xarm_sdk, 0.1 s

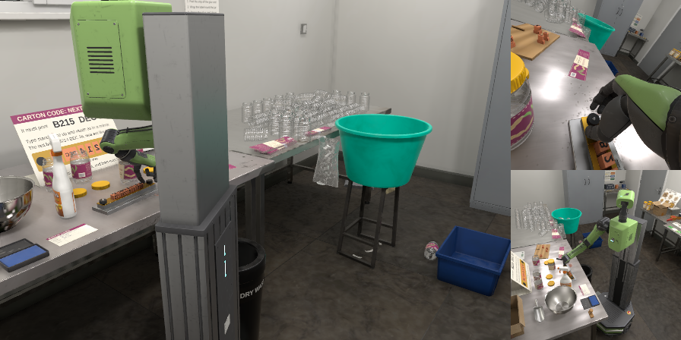R 279 -504 47, 6 -23 -97, -81 -57 8, 32, tips 15 23 124, 24 69 126, 6 70 125, -10 42 61. Base. Camera -455 881 614, 21 -92 -33, -97 -22 -1
arm.set_servo_cartesian([279.4, -503.5, 47.1, 175.0, -13.0, -53.7])
arm.set_gripper_position(281)
arm.move_thumb(15.2, 22.8, 123.9)
arm.move_index(23.9, 69.3, 125.6)
arm.move_middle(6.3, 69.9, 124.6)
arm.move_ring(-10.0, 42.1, 60.8)
base.move(0.0, 0.0, 0.0)

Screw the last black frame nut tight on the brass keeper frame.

arm.set_servo_cartesian([279.3, -503.8, 50.4, 174.7, -13.0, -53.6])
arm.set_gripper_position(275)
arm.move_thumb(16.2, 23.1, 124.5)
arm.move_index(23.9, 69.4, 125.6)
arm.move_middle(6.6, 68.6, 125.3)
arm.move_ring(-10.0, 40.5, 65.4)
base.move(-0.1, 0.0, 0.0)
